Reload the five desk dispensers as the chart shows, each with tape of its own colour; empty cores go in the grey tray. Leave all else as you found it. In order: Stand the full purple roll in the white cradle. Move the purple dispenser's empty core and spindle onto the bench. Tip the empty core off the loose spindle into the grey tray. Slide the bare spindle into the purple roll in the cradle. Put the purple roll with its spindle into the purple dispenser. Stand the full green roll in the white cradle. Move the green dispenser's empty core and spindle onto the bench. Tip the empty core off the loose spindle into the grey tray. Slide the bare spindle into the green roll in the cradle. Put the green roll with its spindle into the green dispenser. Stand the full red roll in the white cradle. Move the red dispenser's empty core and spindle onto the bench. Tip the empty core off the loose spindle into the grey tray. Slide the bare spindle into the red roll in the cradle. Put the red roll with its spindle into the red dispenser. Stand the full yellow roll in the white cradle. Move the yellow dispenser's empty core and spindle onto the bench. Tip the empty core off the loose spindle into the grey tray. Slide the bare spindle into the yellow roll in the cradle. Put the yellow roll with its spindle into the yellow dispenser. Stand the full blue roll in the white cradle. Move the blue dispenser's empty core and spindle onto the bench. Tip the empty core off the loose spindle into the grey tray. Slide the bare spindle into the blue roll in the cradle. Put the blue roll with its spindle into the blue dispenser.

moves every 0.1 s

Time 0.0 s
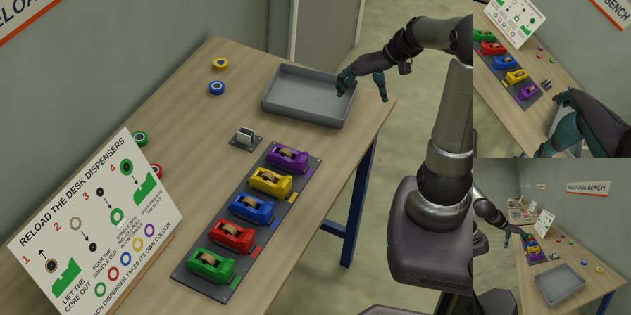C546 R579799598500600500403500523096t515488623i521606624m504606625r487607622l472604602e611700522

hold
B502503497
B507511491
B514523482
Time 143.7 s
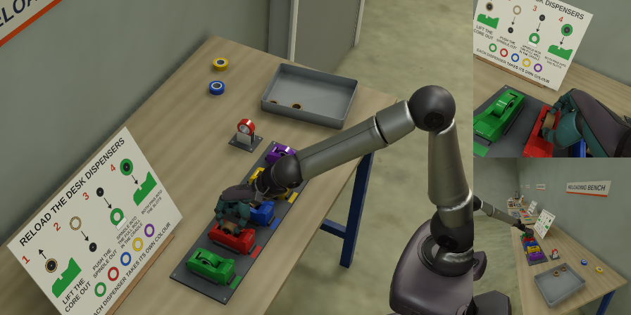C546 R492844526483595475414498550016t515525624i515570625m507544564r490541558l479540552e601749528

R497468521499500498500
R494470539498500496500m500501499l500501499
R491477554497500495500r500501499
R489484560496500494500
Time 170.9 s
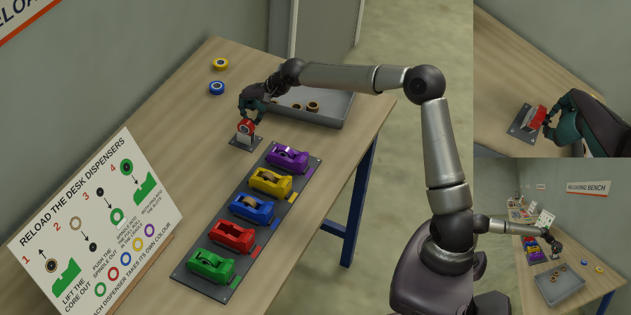C546 R507843624496600496416498554010t515529624i515564625m506544568r490541560l478541554e609769571

R500500498494500503500
R500503499490500506500
R500505499487500508500
R501505499486500508500
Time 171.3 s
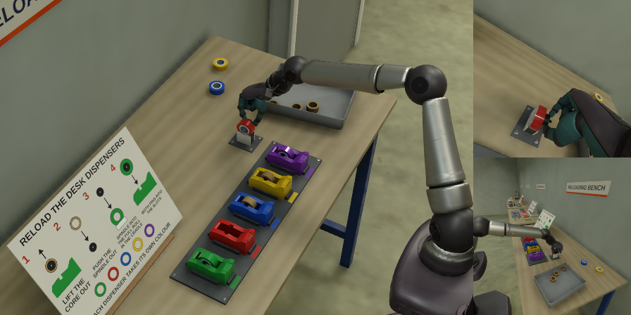C546 R507844623490599486416499554010t515529624i515564625m506544568r490541560l478541554e612772575

R501504498487500508500
R500503497490500506500
R499501496494500504500
R499501497
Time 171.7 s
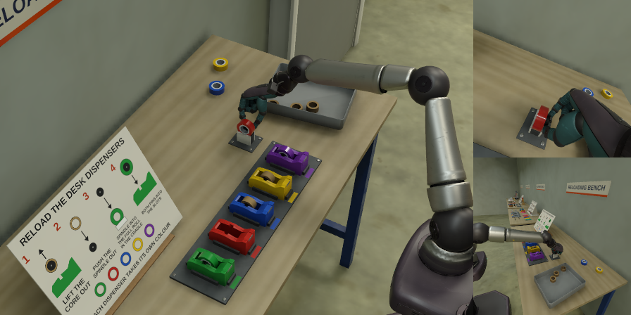C546 R506845622483595474416500554010t515529624i515564625m506544568r490541560l478541554e615777580

hold
R501500499499500500500
hold
hold
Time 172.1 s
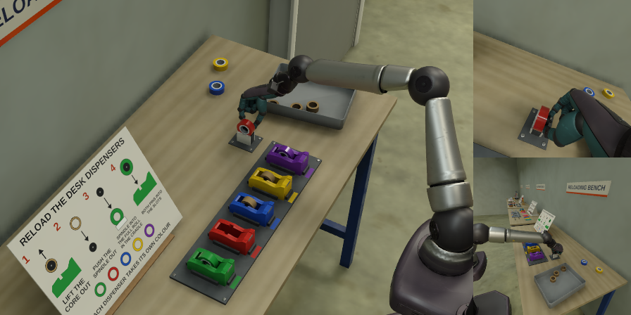C546 R506845622482594472416500554010t515529624i515564625m506544568r490541560l478541554e615777581

hold
R500499499
Rt500503499i501496499
Rt500501500i500499500
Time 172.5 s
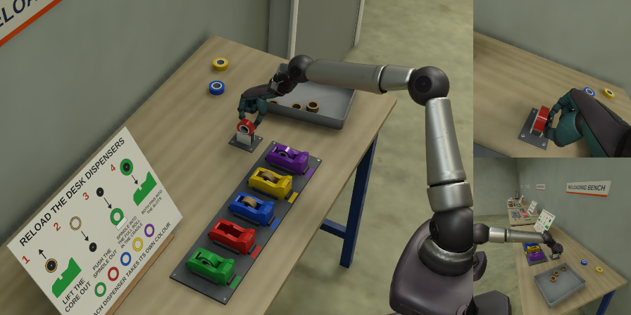C546 R506845622482594472416500554010t515529624i515564625m506544568r490541560l478541554e615778581

Rt500499500i500501500
Rt500497500i500503500
hold
hold
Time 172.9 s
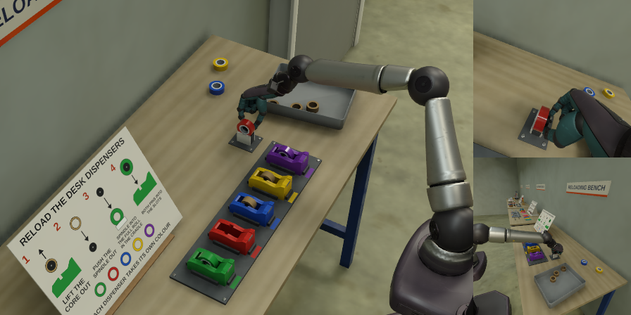C546 R506845622482594472416500554014t515526624i515566625m506544568r490541560l478541554e615778581

hold
R502499502
R504500504500500501500t500506500i500496500m500500506r500499506l501499505
R505500506495499504500
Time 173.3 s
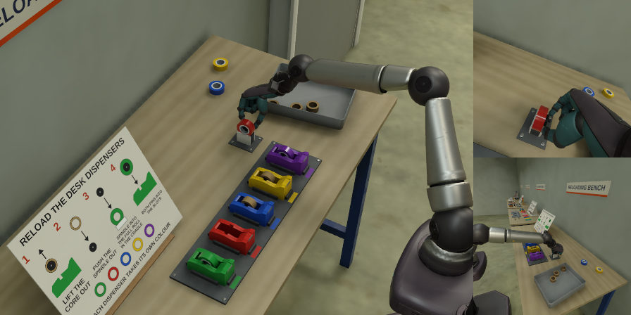C546 R506845622482594472416500554012t515528624i515566625m506544571r490540563l479540557e615778581

R506500506490499506500i500495500m500500505
R505499506490499506500t501501500i500499500
R503499502t501505499i501495499m500500499r500500499l500500499
Rt500502500i500498500m500500501r499500500l500499500
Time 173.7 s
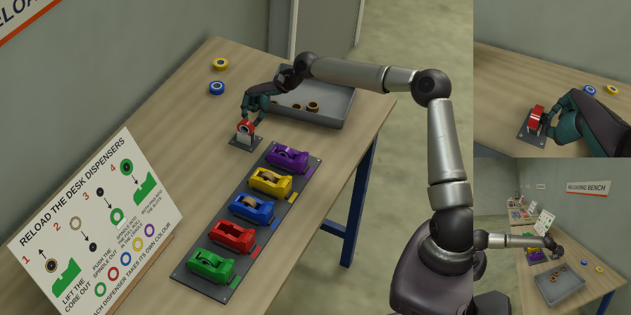C546 R508845624477590463416500554006t515532624i516562625m506544574r490540566l479539559e619783585

R500499497t500503499i500496499m500500499r500500499
R499499497t499498500i499502500m500500501r500500501l500500501
R498499496t500503499i500497499m500500499r500501500l500501500
R498499494t501506499i501495499m500500497r500500497l501500498
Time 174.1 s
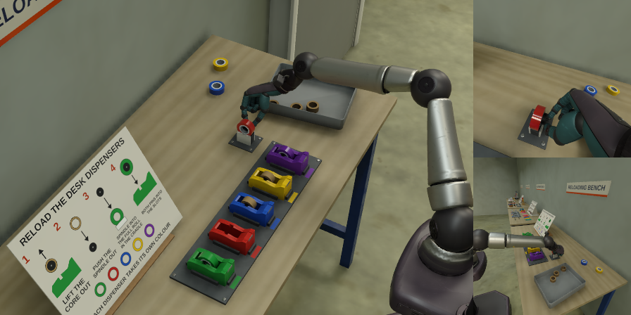C546 R507845623476590463415500553002t515534624i516559625m506544574r490540566l478539559e619783585

R498499493t501506499r500500497l501500497
R498499494t500504499m500500497r500500497l501500497
R498500496t499498501i499502501m500500503r500500502l500500502
R499500497t499500500i500501500m500500501r500500501l500500501
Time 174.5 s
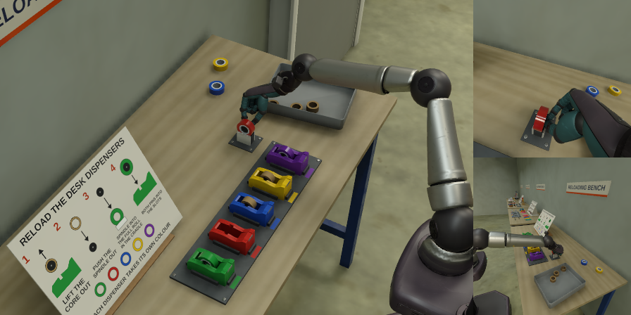C546 R506845621476590463416500553000t515538623i516556624m507544572r490540564l479539558e618782584

Rt500499500m500500499r500501499l500501500
Rt500496501i500504501m500500502r500500502l500500501
Ri499504501m500500502r500500502
hold
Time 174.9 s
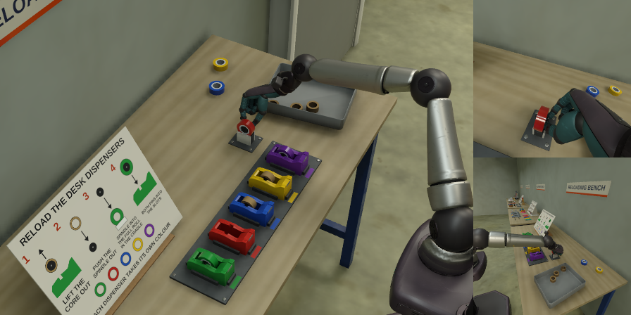C546 R506845621476590463416500553001t515535624i516559625m507544573r490540565l479539559e618782584

hold
Rt500498500
R501499500t500489500i499509500
R502499501t500475500i499521501
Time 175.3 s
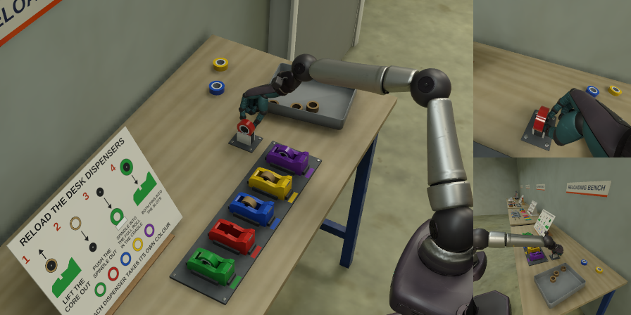C546 R506845621477590463415500553006t515532624i515561625m507544574r490540566l479539559e618782584

R502499502501500499500t500478500i499521500
R501498501505500497500t500487500i500514500
R500497499508499495500
R499496497511499494500
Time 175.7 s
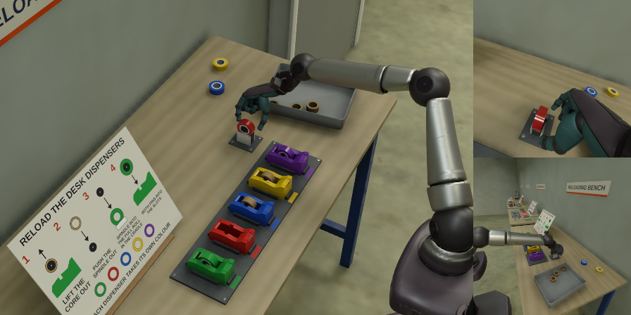C546 R506845622480593468415500553037t515511624i515582625m507544574r490540566l479539559e617781583

R500496498512499493500
R499496497512499493500
R499496498513499493500
R499496497513498493500
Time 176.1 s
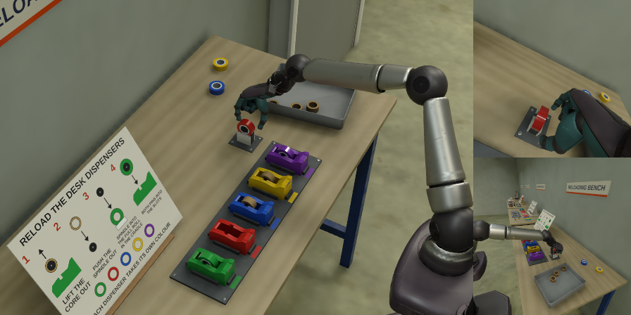C546 R506844622489598482414500552037t515511624i515582625m507544574r490540566l479539559e613775578

R499496497513499493500
R499496497512499493500
R499496497511499493500
R500497497509499494500
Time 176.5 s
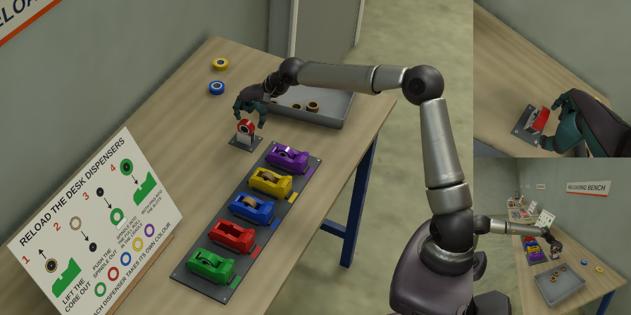C546 R506843622497600496414500551037t515511624i515582625m507544574r490540566l479539559e609770572

R499498496507499496500
R497499493
R495499489
R494499487
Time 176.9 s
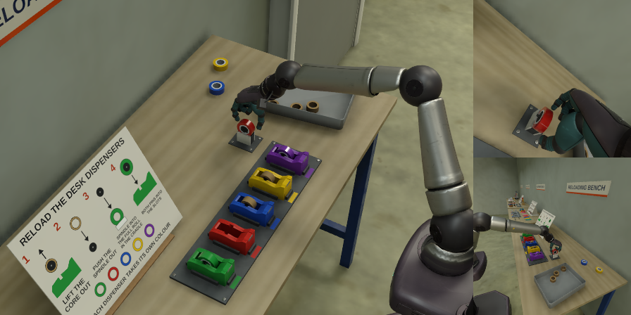C546 R505843619500600500413500550037t515511624i515582625m507544574r490540566l479539559e606767569

R494499488
hold
hold
hold
R501499499t500506500i500495500
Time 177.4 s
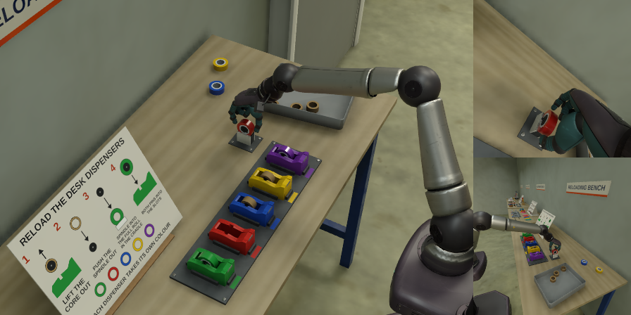C546 R503843617500600500413500550037t515511624i515582625m507544574r490540566l479539559e605767567

hold
Rt500506500i500495500
Rt500504500i500495500
Rt500499500i500495500
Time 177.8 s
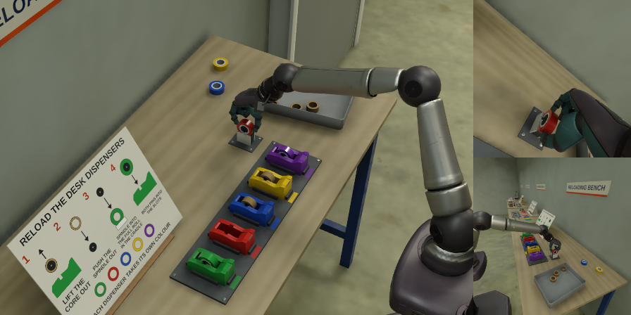C546 R503843617500600500413500550029t515516625i515577625m507544574r490540566l479539559e605767567

Rt500501500i500498500
Rt501506499i501495499m500500499r500500499l500500499
Rt501511498i501491498m500500497r500500497l501500497
Rt501512498i501490498
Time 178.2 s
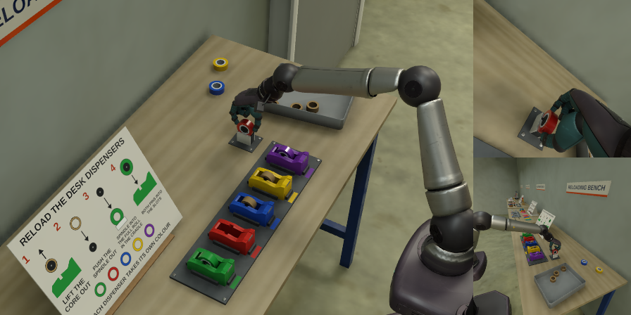C546 R503843617500600500413500550028t515517624i515575625m507544573r490540565l479539558e605767567

Rt501512498i501488498m500500497r500500497
Rm500500497r500500497l501500498
Rm500500497l500500498
Rm500500497r500500497l500500498
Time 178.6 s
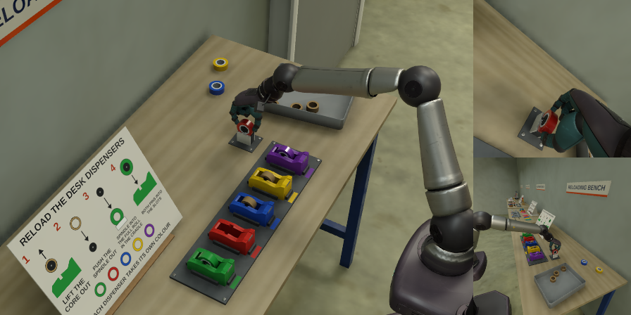C546 R503843617500600500413500550027t515518624i515575625m507544569r490540561l479539555e605767567

Rm500500497r500500497l500500498
R501497500
R501492500m500500497r500501498l500501498
R501483498
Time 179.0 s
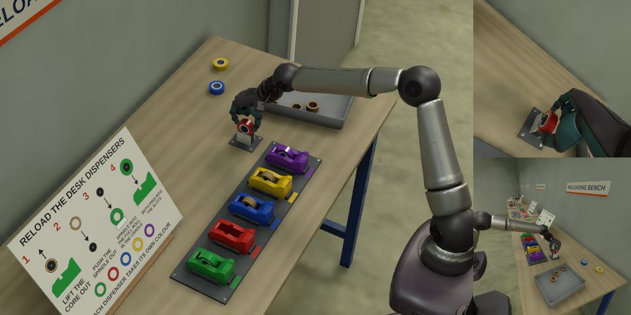C546 R503842617500600500413500550027t515518624i515575625m507544566r491540558l479539553e605767567

R500472493
R499465484m500501498r499501499l500501499
R496467467e504484481
R494472451
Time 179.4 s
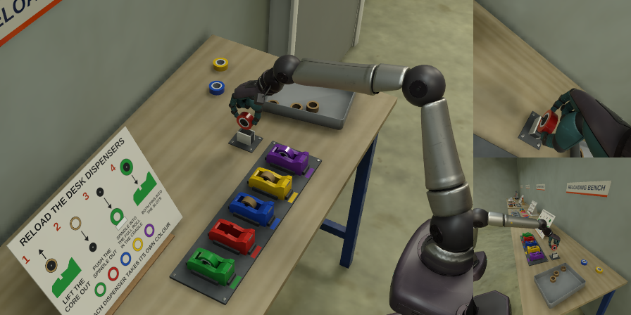C546 R503832613500600500413500550027t515518624i515575625m507545563r490541557l478541552e606762563

R493479440r500501499l500501499
R493483437
R493487435
R493491435499499500500
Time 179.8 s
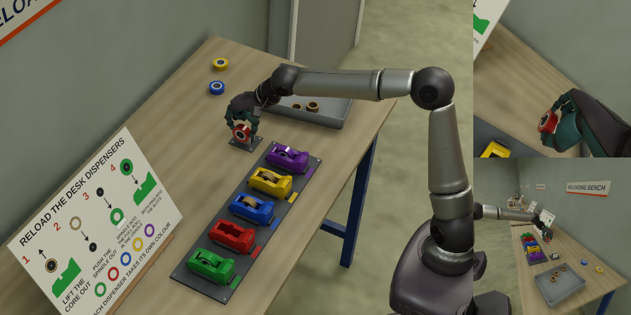C546 R500826591500600500413500550027t515518624i515575625m507545563r490542556l478542551e607755551

R493494435
R493497435
R493499435e498491475
R493500435e497493478
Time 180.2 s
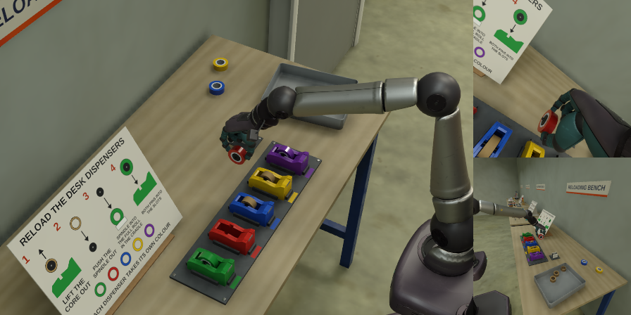C546 R497825571500600500413500549027t515518624i515575625m507545563r490542556l478542551e607750541

R493502435
R493503435
R494507435
R494509437
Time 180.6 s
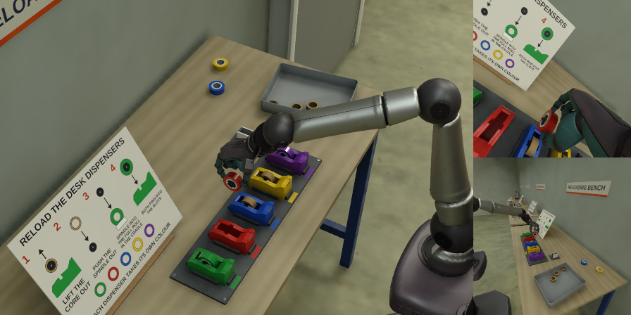C546 R494826546500600500413500549027t515518624i515575625m507545563r490542556l478542551e605749533

R495511442499499500500
R495512451
R497516465
R498518479
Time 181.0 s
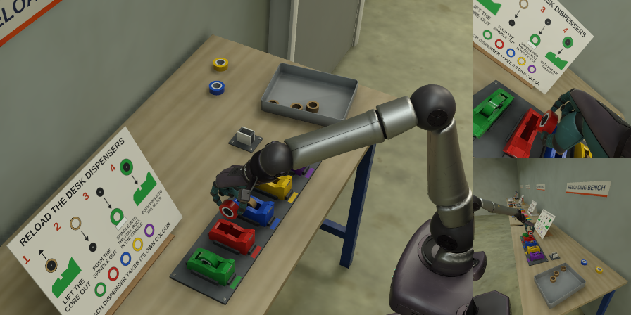C546 R492831528500600499413501549027t515518624i515575625m507545563r490542556l478542551e600749529

R500518490
R501515497
R502510500
hold
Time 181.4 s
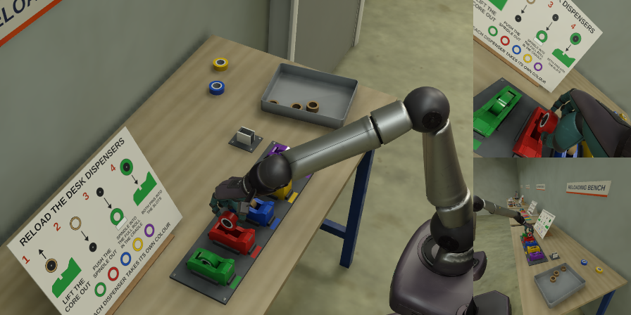C546 R491837525500600499413501548027t515518624i515575625m507545563r490542556l478542551e598750528

hold
hold
R501498500
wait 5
R502499501t499512498r500501500
R502499502
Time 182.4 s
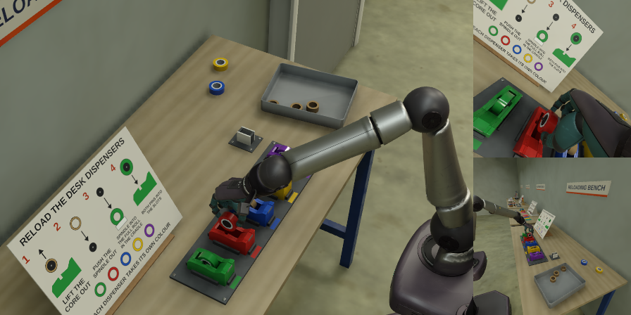C546 R491837525500600499412501548027t515518624i515575625m507545563r490542556l478542551e598750528

hold
hold
Rt502511498
hold
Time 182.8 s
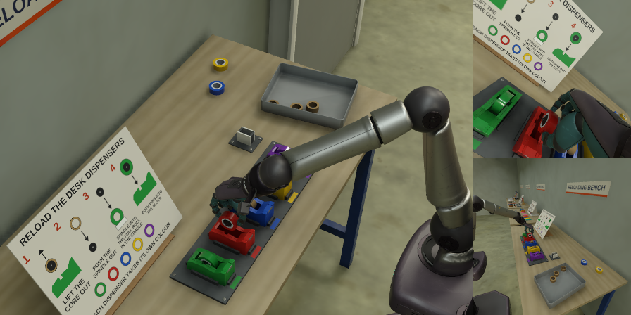C546 R491837525500600499412501548027t513518624i515575625m507545563r490543556l478542551e598750528

hold
R501500499500501500500
R500501499500502501500
R500504498
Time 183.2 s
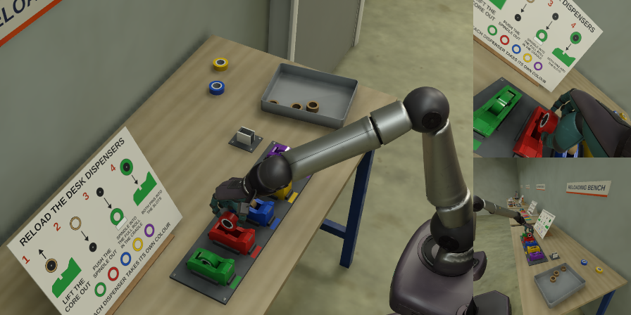C546 R491837525500600499413500549027t514518624i515575625m507545563r490543556l478542551e598750528

R501506499500502501500
R501509500500501500500
R501510501e494503504
R501511500
